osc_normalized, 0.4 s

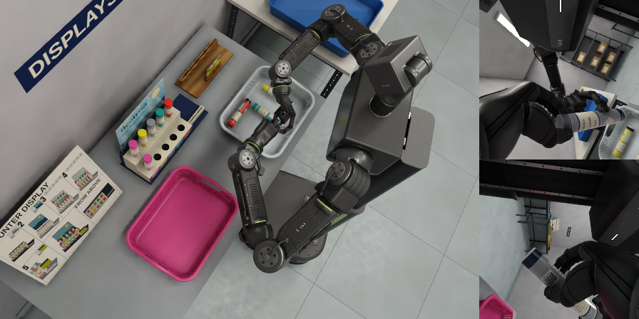R 278 -14 294, 17 83 -53, -90 35 27, 25, tips 15 21 104, 20 59 105, 6 58 105, -8 36 47, -18 35 43. L 313 33 365, 4 -70 -71, 48 63 -60, 22, tips 13 -21 104, 19 -53 105, 4 -57 106, -8 -34 50, -18 -33 45. Base. Camera 390 704 1641, -1 -38 -93, -94 -31 14

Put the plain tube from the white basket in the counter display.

[-0.012, -0.142, 0.046, -0.041, 0.030, -0.028, 0.21, 0.001, -0.024, 0.002, 0.001, 0.020, 0.000, 0.001, 0.020, 0.001, 0.000, 0.000, 0.000, 0.000, 0.000, 0.000, 0.006, 0.008, -0.004, 0.000, 0.002, 0.013, 0.82, 0.000, 0.000, 0.000, 0.000, 0.000, 0.000, 0.000, 0.000, 0.000, -0.005, -0.005, -0.015, -0.002, -0.007, -0.015, 0.000, 0.000, 0.000]
